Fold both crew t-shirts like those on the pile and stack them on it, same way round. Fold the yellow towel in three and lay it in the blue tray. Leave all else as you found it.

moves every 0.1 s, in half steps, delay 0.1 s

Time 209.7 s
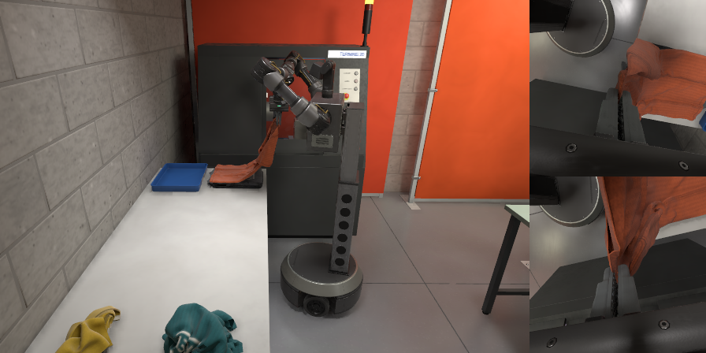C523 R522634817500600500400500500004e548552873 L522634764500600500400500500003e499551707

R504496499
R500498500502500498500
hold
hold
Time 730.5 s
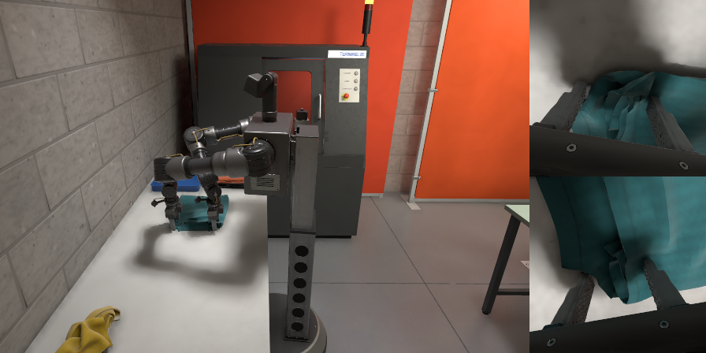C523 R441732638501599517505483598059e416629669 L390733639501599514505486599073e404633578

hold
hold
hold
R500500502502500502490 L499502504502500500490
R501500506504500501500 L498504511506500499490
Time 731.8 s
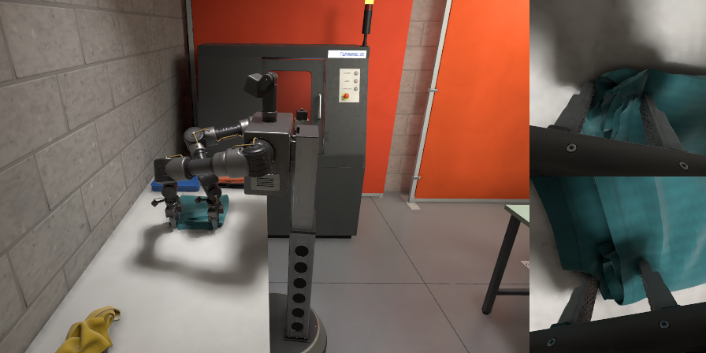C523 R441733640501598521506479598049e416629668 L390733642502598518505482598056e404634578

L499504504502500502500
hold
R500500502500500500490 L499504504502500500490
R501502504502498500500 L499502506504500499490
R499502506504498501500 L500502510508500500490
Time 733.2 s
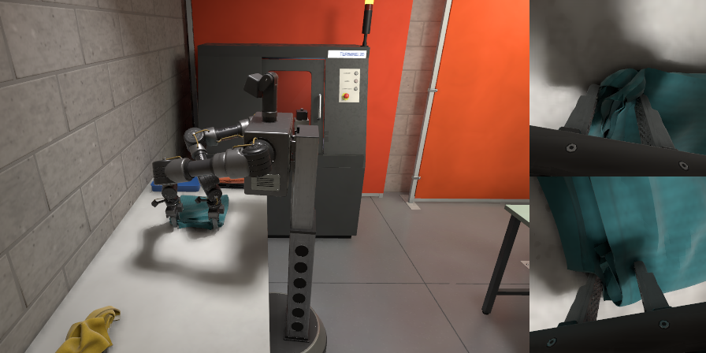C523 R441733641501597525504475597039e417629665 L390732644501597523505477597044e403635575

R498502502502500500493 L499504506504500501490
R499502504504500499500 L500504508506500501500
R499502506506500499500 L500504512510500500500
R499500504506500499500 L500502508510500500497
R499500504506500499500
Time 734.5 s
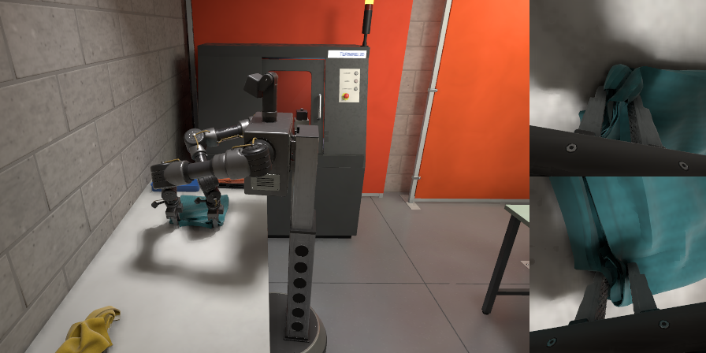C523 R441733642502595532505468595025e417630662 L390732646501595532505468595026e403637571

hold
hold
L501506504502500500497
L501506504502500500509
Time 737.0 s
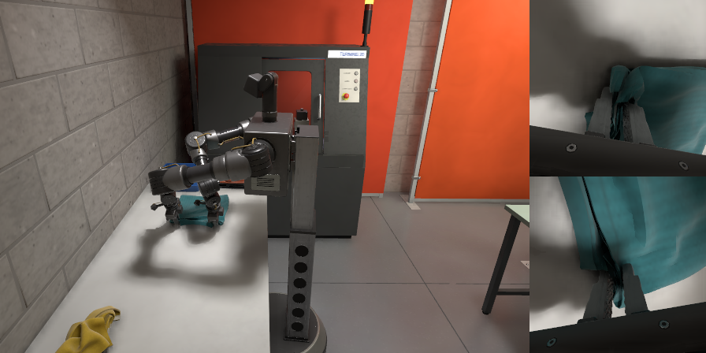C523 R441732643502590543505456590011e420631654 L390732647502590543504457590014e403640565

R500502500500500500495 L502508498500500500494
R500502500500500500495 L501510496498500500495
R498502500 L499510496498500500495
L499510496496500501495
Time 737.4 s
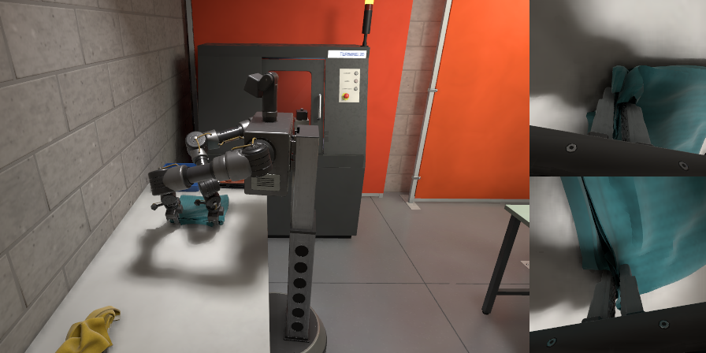C523 R441732644502590544505456590007e420631654 L390732648502590544504456590010e403640564

hold
hold
hold
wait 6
R498496500496500499500 L499504494496500499500
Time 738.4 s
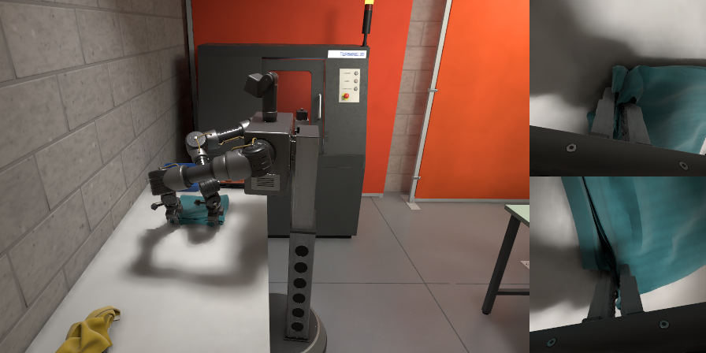C523 R441732644502590544505456590007e420631654 L390732648502590544505456590010e403640564

R500486502492500500500 L499494494492502500500
R501474506488502500500 L497482496488502500500
R501466508486502501500 L498472502486502501500
R500458512488500500500 L497460507488500500500
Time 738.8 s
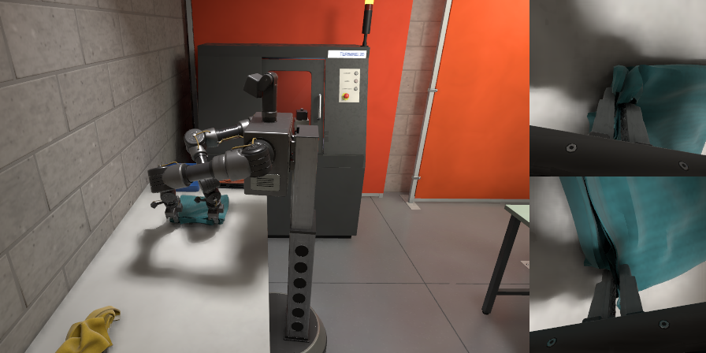C523 R441729644502592539505460592007e418629657 L390729647502592540505460592009e403638566

R500454512490500500500e486444533 L500454508490500500500
R501452514492500500500e490430522 L500450510490500500500
R501452514492500500500e490434522 L500452512490502500500
R501454514492500500500 L499452516492502500500
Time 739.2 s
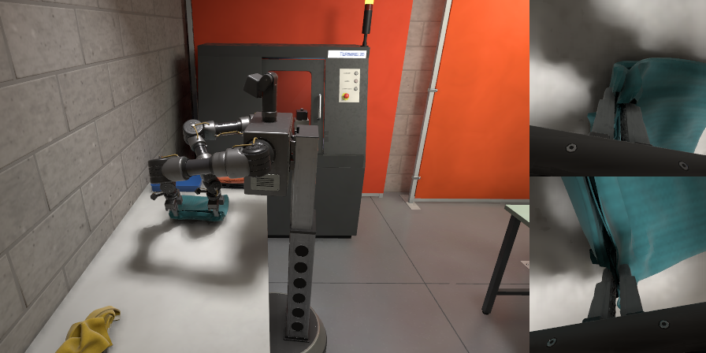C523 R441720647502594533505467594007e416619664 L390721649502594533505467594009e402631570

R501458516 L499458516492500501500
R501466514496500499500 L501464516494500501500
R502474510496500501500 L500474510
L501486504
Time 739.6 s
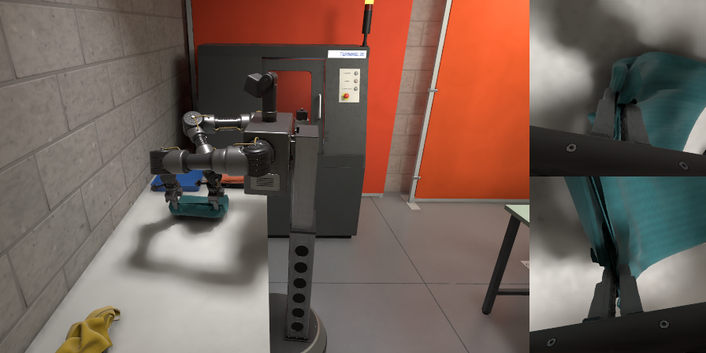C523 R441712650502596529505471596007e415610669 L390713652502596529506471596009e402624576

L498494502498500500500
hold
R500500500
hold
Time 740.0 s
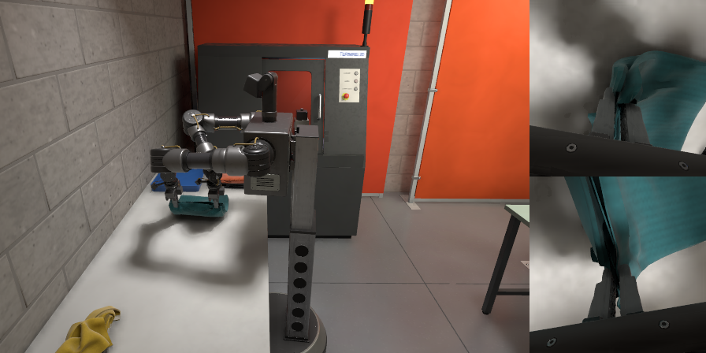C523 R441711650501596528506472596007e415609671 L390712652502596528506472596009e402623577

hold
hold
L500500498
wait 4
R501488504498500498500 L501488506
R500474510 L501474514498500500500
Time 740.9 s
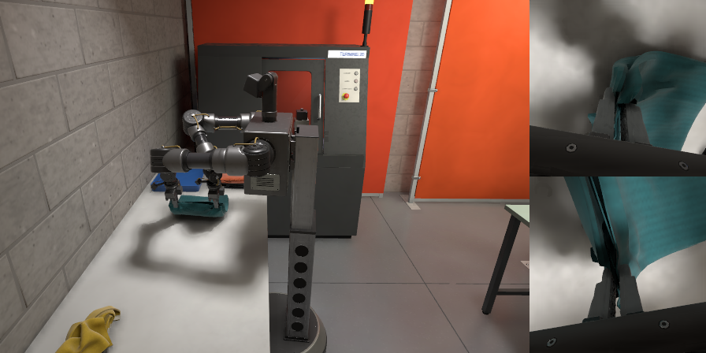C523 R441711650502596528506472596007e415609671 L390712652502596528506472596009e402623577

R499456518496500499500 L500454522496500501500
R500444522494500501500 L501442528494500499500
R502434524492500501500 L502428530492500501500
R502428522492500501500 L501424526492500501500
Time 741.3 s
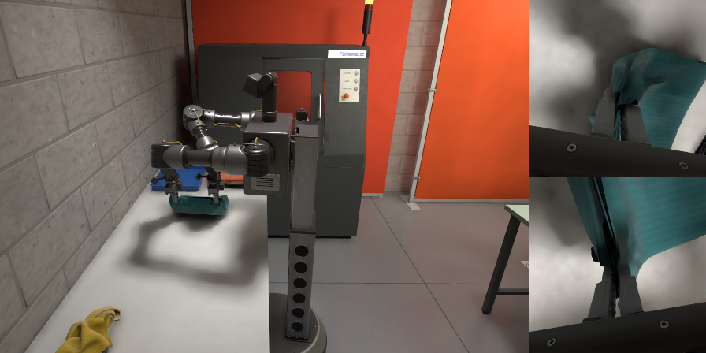C523 R441704653502597526505474596007e414602677 L390705656502596526506474596009e403618581

R502424520494500499500 L501420518492498501500
R501420518494500499500e520420551 L502420510492498500500
R503418516494496499500e526416550 L501416504492496500500
R503414514492494500500 L500412500492494500500
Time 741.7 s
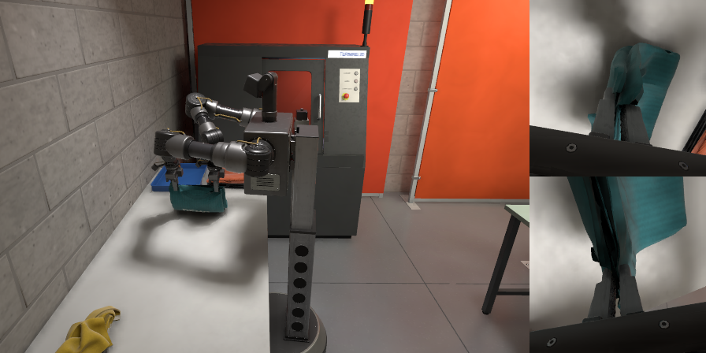C523 R442690657501598521506479598007e417589686 L390690660501598522505478598009e405607587

R502412510492492500500 L501410496490492500500e519424517
R502410510492492500500 L503410493490492500500e526412518
R503416507492492500500 L503414493490492500500e530414519
R503420507489490498500 L502420491490492500500e532422518
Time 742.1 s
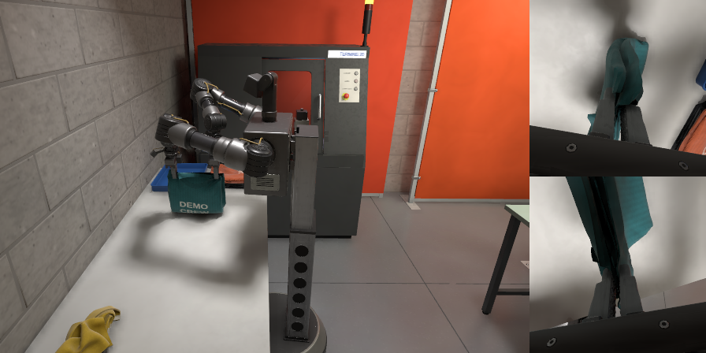C523 R442673659500599516501484599007e424573697 L390673659500599516501484599009e408593590

R501430508491486498500 L502428489490486500500e529436515
R500440508491482498500 L503440485492482500500e526442509
R498448509493476497500 L504448477491474498500e522450498
R495452507493470497500 L504452465491470498500e519448484
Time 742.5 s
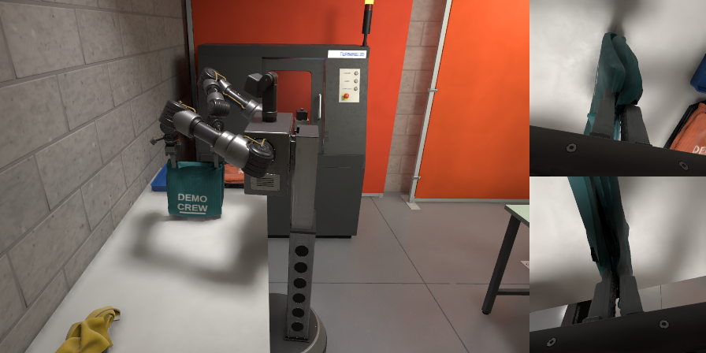C523 R442660660500600510492490599007e432562708 L391660657499599510492490599009e413580593

R493454507494466499500 L507454452493468497500e511450471
R493460507492466500500 L510458443493468497500e509450462
R491462506491468498500 L511462439493466497500e508454458
R491466506493468497500 L511466439491466498500e508460458
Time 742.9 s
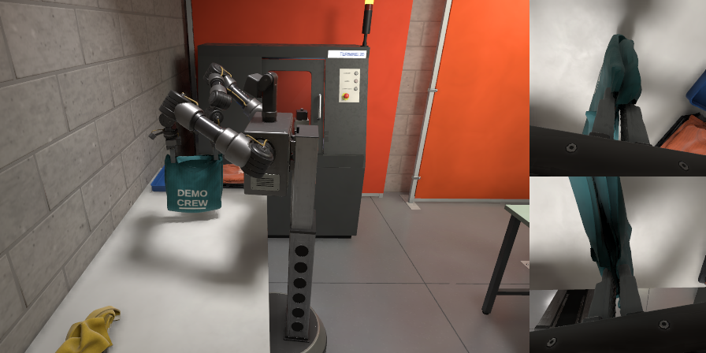C523 R441651662499600505472495596007e439558716 L392651649499600506473494596009e416571588

R489470504493468497500 L511472439491466498500e507464460
R488474502494466499500 L512474443493468497500e509466460
R488480500496466499500 L514478446495468497500e506472456
R487482498500466500500 L517480448498466498500e501480451
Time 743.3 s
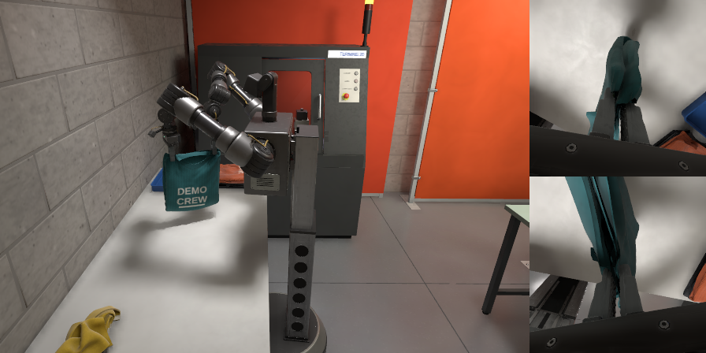C523 R439645663500600500452500588007e443557723 L394645638499600501452499588009e417563580

R483482497500468500500 L519482448498466500500e502478447
R481482495500466500500 L519482448500466500500e506474446
R478484494500466500500 L521484449500466498500e507478448
R478486494500466500500 L524486453500466498500e502486447
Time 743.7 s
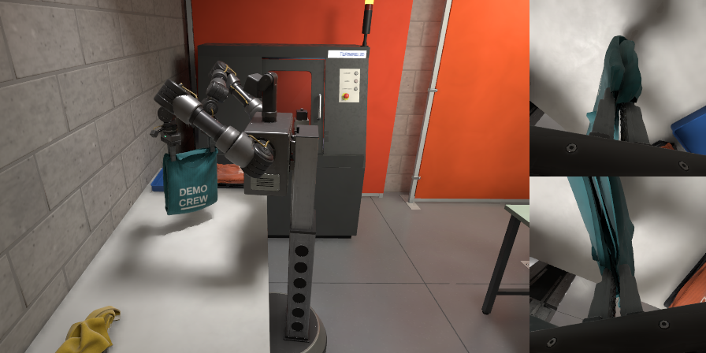C523 R436642663501600500434501575007e444557724 L397642628499600500434499575009e418559570

R477488494500468500500 L526488454500466500500e501492449
R477490494500466500500 L526490454500466500500e503492449
R476494492500466502500 L524492455500466498500e508488454
R476494490500466502500 L524494457500466498500e514482457
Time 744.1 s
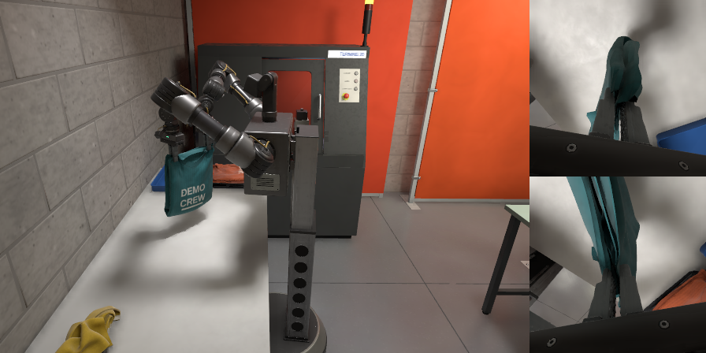C523 R431639662501600500419501559007e443556722 L401639619499600500419499559009e418557560

R476496490500466500500 L527496460500466500500e513484459
R475498488500466500500e499488482 L529498462500466500500
R473498487500466500500e505480475 L528496464500466500500
R470498483500468502500e503480473 L528496464500466498500
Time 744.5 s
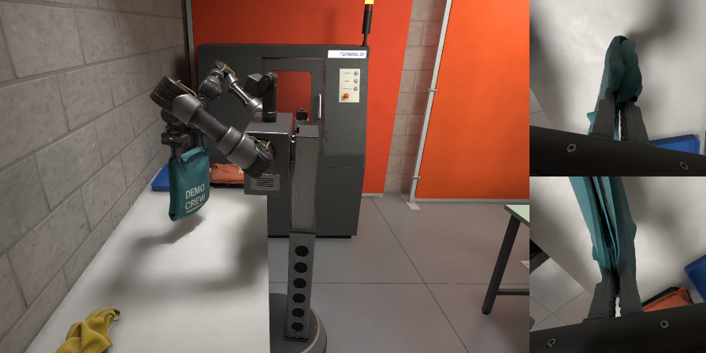C523 R427639660501600500408501539007e442556719 L406639612499600500408499540009e420554551

R472498483500468500500e498492476 L528498466500468498500
R475498484500470500500 L527498472500470498500
R479498488500476500500 L523500479498476500500
R484498491500482502500 L517498485498482500500
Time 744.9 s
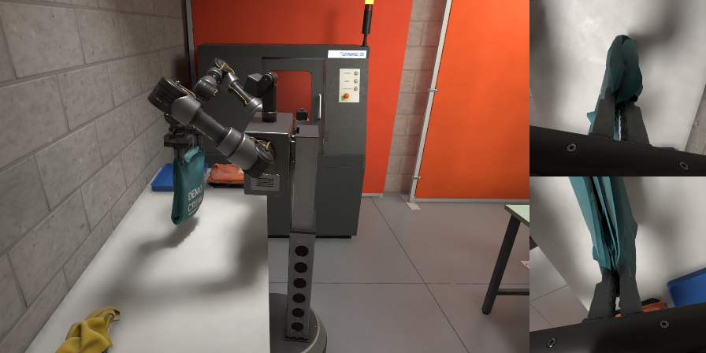C523 R421638656501600500402501519007e442553714 L412638605500600500402500519009e421554544

R491500496 L511500492500490500500
hold
hold
hold
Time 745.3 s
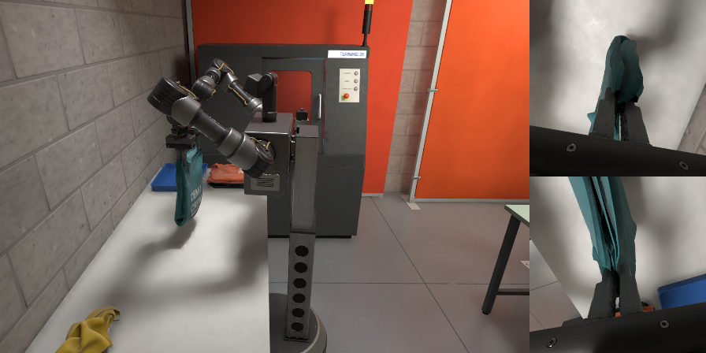C523 R419638655500600500401500511007e441553712 L414638603500600500401500512009e421554542

hold
L500498500500498500500
hold
hold
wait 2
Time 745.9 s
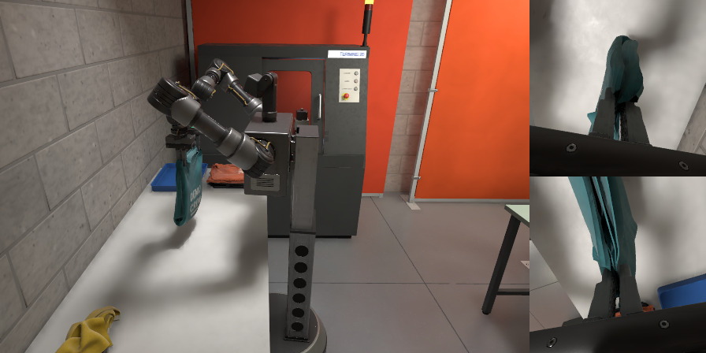C523 R419638655500600500401500512007e441553712 L414638603500600500401500511009e421554542

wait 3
B499500499
B491500490
B476501473
L507498503 B460502455
R517494505 B450502444
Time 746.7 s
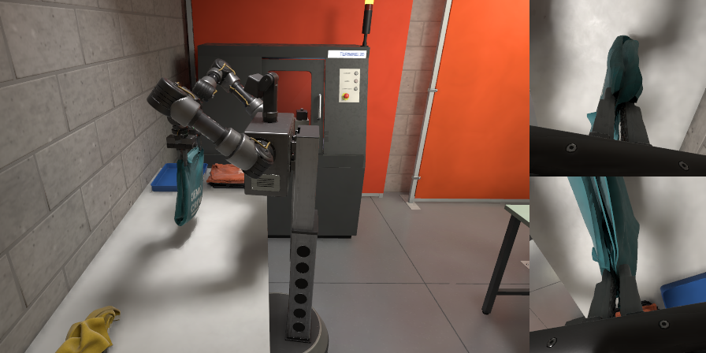C523 R423639658501600500401501515007e448553714 L415639606501600501401501514009e423554545

B446503441
R514494501 B450503443
R497500496 B458502454
R487504496500500498500 B475501474
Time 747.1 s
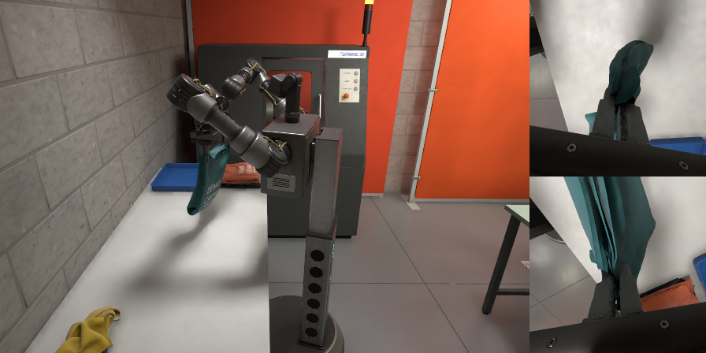C523 R455638670499600500405499531007e487553721 L439638620499600500405499531009e433554558

B490500490
R485504497 L485504497 B499500494
R490502500 B501500488
B501500478
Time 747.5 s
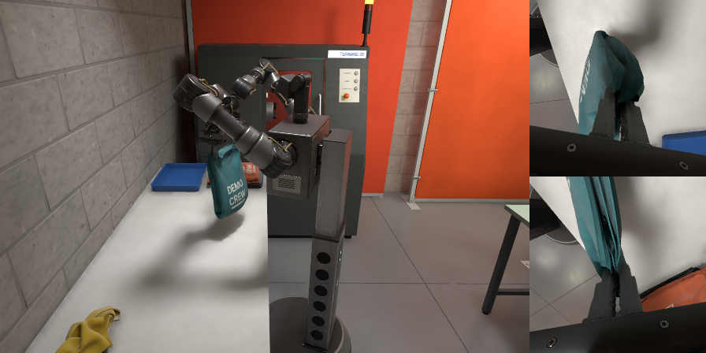C523 R463638671500600500407500536007e498553722 L444638622500600500406500535009e437554561

R509496504 L509496504 B500500470
B500500464
B500500457
L498500500500502500500 B500500450
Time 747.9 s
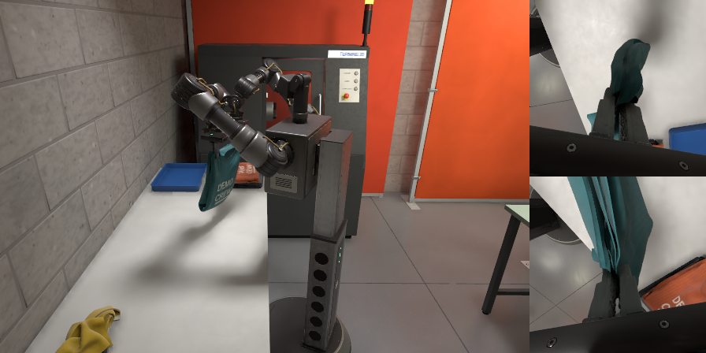C523 R468638678500600500410500543007e507553725 L446638631500600500409500542009e433554570

B500500444
B500500438
L504498501 B500500434
B500500428
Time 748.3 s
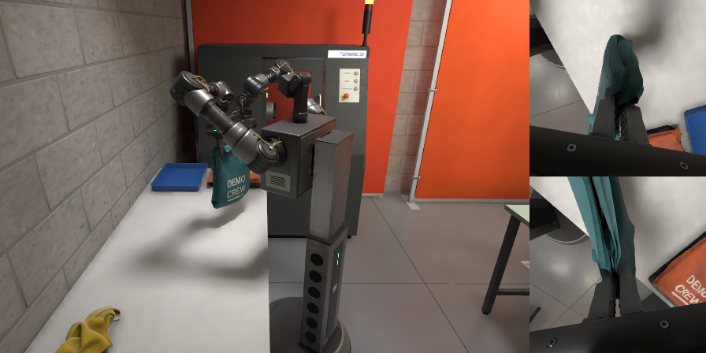C523 R479638690500600500418500557007e526553730 L450638647500600500417500556009e428554589

R502500502 B500500424
B500500421
R502500500 L500500500 B500500417
B500500414
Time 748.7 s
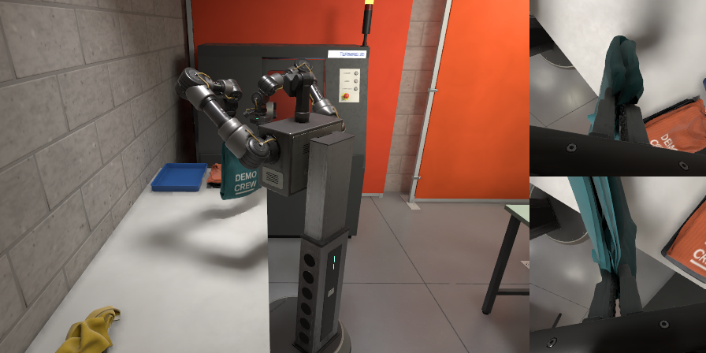C523 R498638703500600500432500573007e552554733 L460638667500600500431500573009e427554616

B500500413
B500500413
L502498498500502500500 B500500412
B500500412
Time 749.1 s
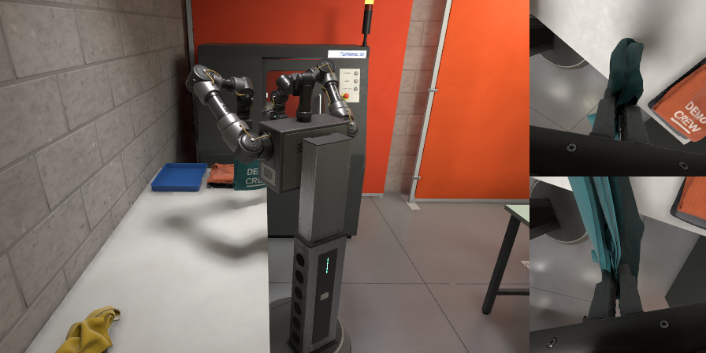C523 R523638713500600500452500588007e582553728 L477638688500600500452500587009e432554646

B500500413
B500500415
B500500418
B500500422
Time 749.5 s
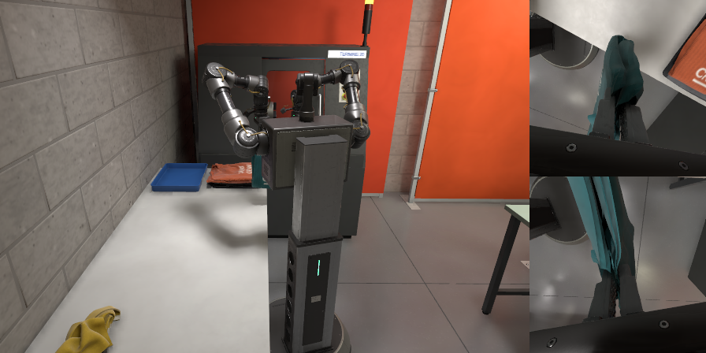C523 R549638716500600500475500597007e611553716 L499638703500600500476500597008e444554674

B500500426
L498500498 B500500430
B500500435
B500500440
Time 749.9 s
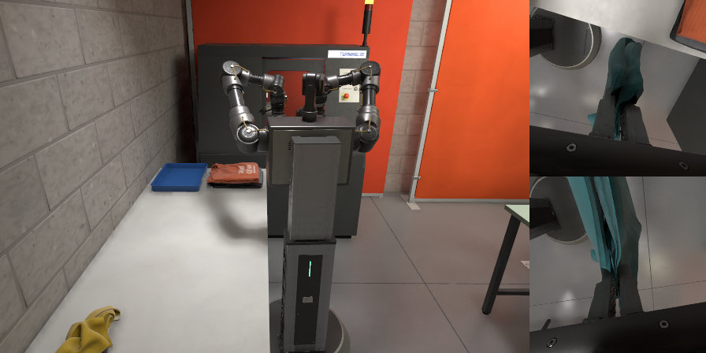C523 R573638714500600500497500600007e633553700 L520638712500600500497500600008e461554695

B500501447
R498498500 B500501454
L496498499500500500500 B500501460
B500501467
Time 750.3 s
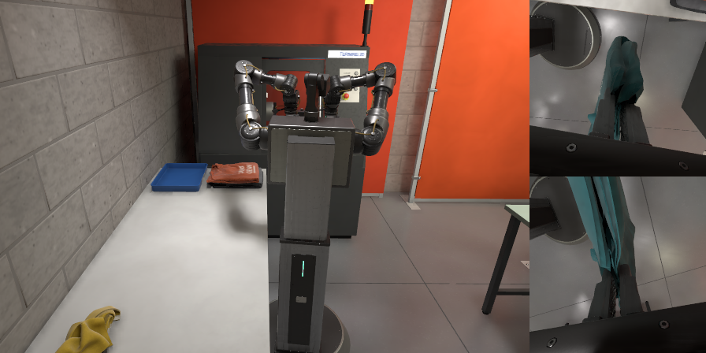C523 R589638709500600500513500599007e646553686 L537638715500600500513500599008e475554708

B500501475
L498500500 B500501482
R498500500 L498500500 B500501490
B502501497
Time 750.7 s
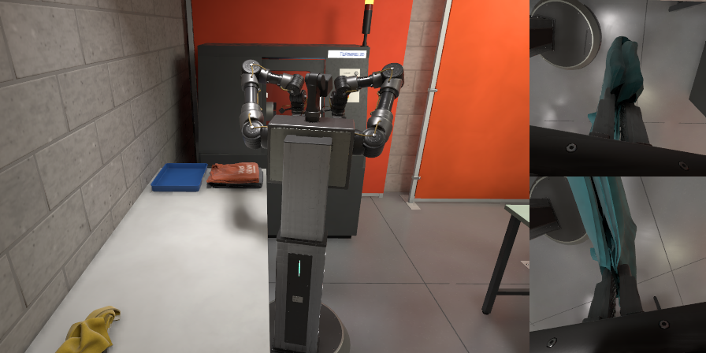C523 R596638705500600500521500598007e651553678 L545638716500600500521500598008e483554714

B507501500
B514501500
B522501499
B529500497
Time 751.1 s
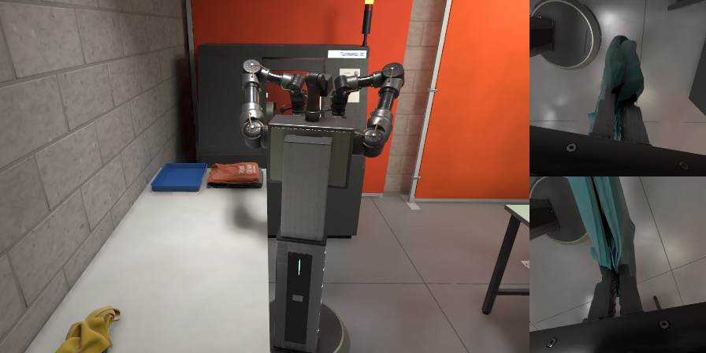C523 R596638707500600500521500598007e652553681 L545638718500600500521500598008e484554717

B537500495
B544500495
B551500496
B556500496
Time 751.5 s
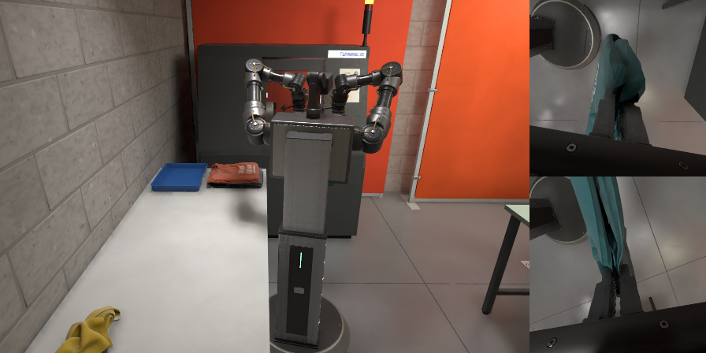C523 R599638722500600500520500598007e655553695 L548638732500600500520500598008e487554731

B561500496
B565499496
B569499496
B572499498
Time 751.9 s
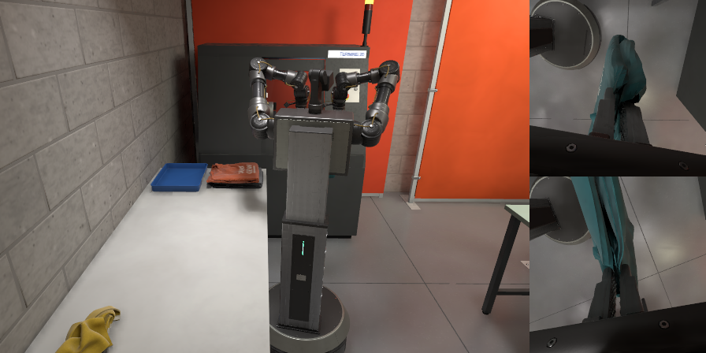C523 R605638746500600500521500598007e660553719 L553638757500600500521500598008e492554755

B573499499
B575499499
B576499500
B574500500
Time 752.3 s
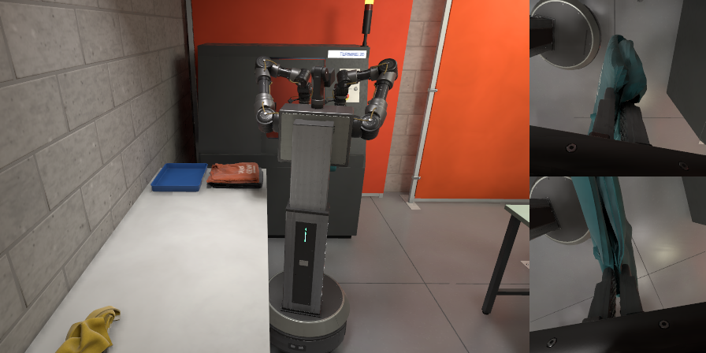C523 R612638776500600500522500598007e667553748 L561638787500600500522500598008e499554786

B572500500
B570500500
B567500499
B563500500
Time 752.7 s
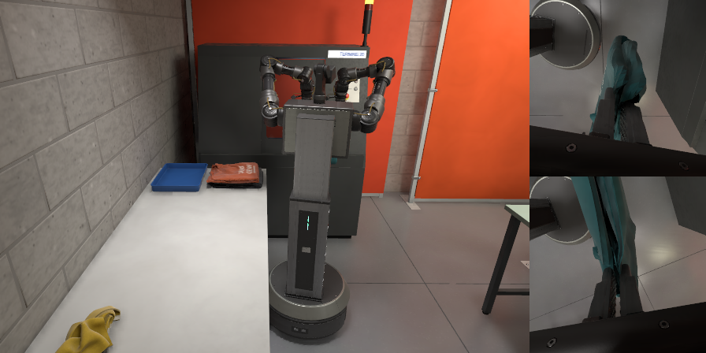C523 R619638806500600500522501598007e673553778 L567638817500600500522500598008e506554815

B557500500
B553500500
B547500499
B539500499
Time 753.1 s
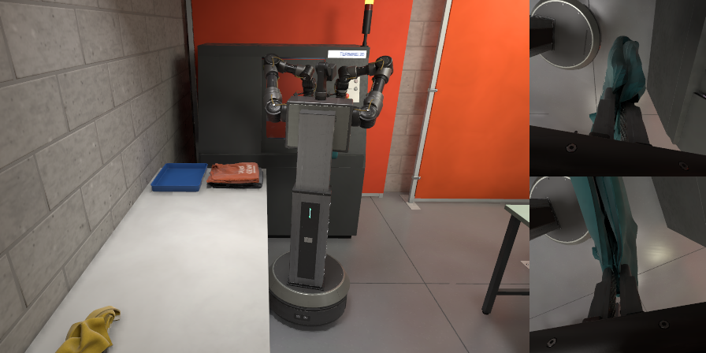C523 R624638832500600499522501598007e680553806 L573638843500600500522500598008e512554844

B532500500
B524500500
B517500500
B508500500
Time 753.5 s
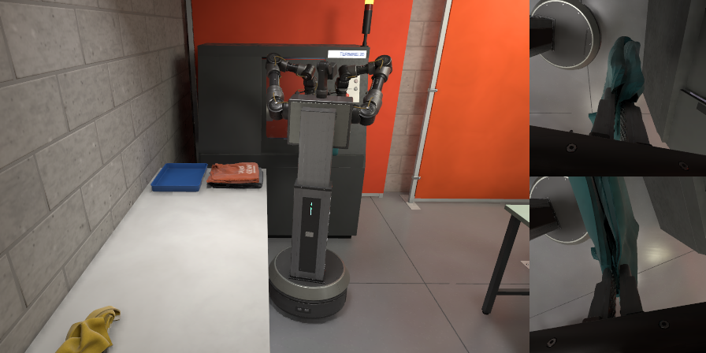C523 R627639844500600499522501598007e682553815 L576639855500600500522500598008e514554853

B503500503
B501500508
B501500515
B502500523
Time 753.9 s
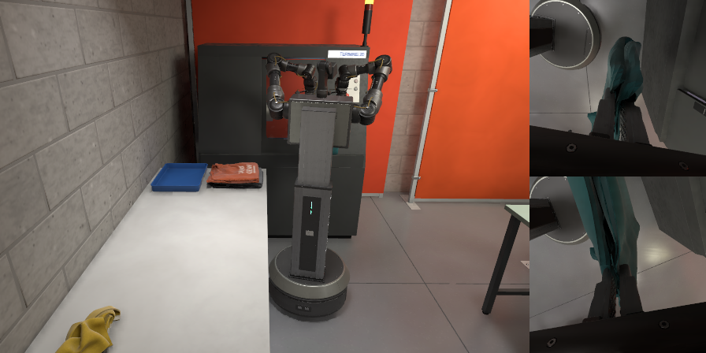C523 R627638846500600500521500598007e682553818 L576638857500600500521500598008e514554855

R496500503 B503500530
R496500503 L496500503 B503500536
L496500501500500500500 B504500542
B505500549
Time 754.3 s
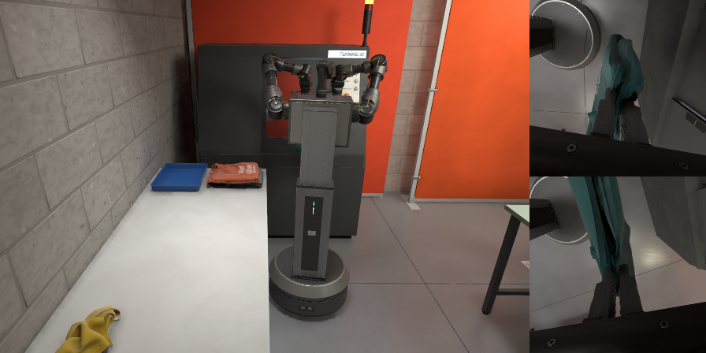C523 R619638851500600500514500599007e676553827 L568638857500600500514500599008e506554851

B506500555
B506500560
L498500500 B506500565
R498500500 B507500570
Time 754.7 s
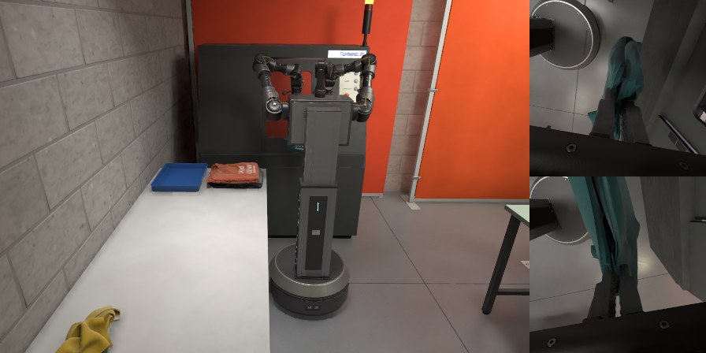C523 R604638858500600500498500600007e664553844 L551638856500600500498500600008e492554840

B507500575
R498498498500498500500 L499498496500498500500 B508500579
B508500581
B509500584
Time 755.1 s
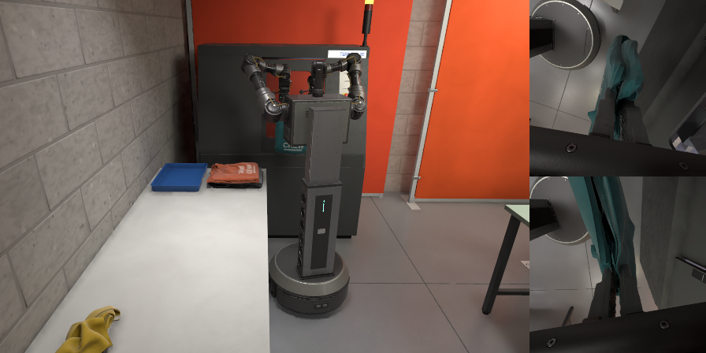C523 R581638863500600500477500597007e642554862 L530638851500600500477500597008e475554823

L498500500 B509500587
B509501588
B509501589
B509501590
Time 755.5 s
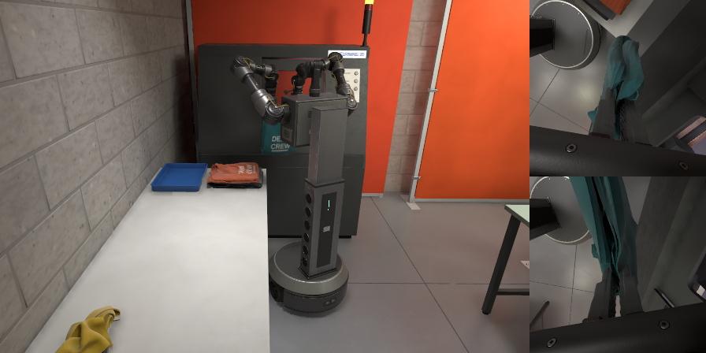C523 R553638864500600499453501588007e613553878 L507639839500600500453500588008e461554799

B509501589
B509501588
B508501586
B508501584
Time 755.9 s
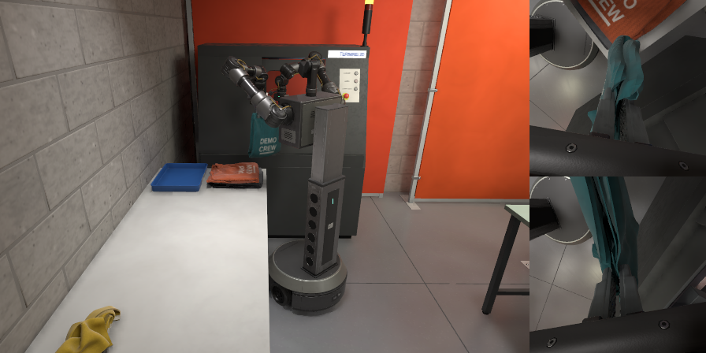C523 R526638857500600499432501574007e580553886 L487638822500600500432500574008e453554771

B508501580
B508501576
B507501573
B507501568
